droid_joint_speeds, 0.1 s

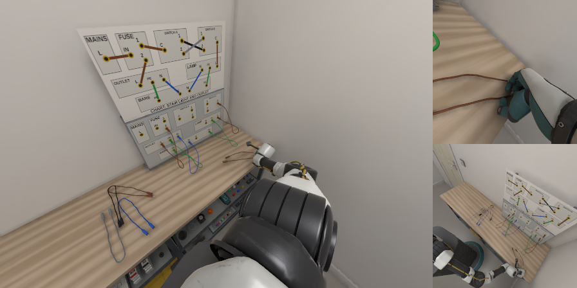R joints -16 53 52 28 -26 80, 222 -766 -2, 20 4 -98, 17 -99 0, 9, tips 17 30 107, 18 64 108, 6 44 71, -10 41 63, -21 39 56. Torso joints 462. Base. Head -53 43. Camera 38 -74 750, 44 -58 -68, -80 -60 0

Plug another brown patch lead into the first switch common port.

[0.00, 0.00, 0.00, 0.00, 0.00, 0.00, 0.88, 0.000, 0.000, 0.000, 0.000, 0.000, 0.000, 0.000, 0.000, 0.000, 0.001, 0.004, 0.010, 0.000, -0.008, 0.011, 0.000, 0.000, 0.000, 0.00, 0.00, 0.00]
